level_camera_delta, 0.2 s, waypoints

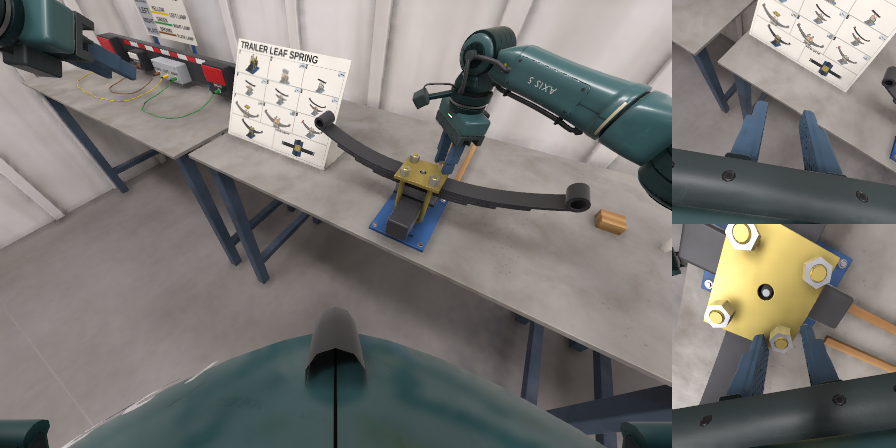R 236 331 476, -1 100 1, -11 -1 99, 32. L -335 134 435, 14 66 74, 98 0 -18, 32. Base. Head 0 48. Camera 485, 0 74 67, 100 0 0

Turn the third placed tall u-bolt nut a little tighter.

R500500500500500500469 B500500500 E500499
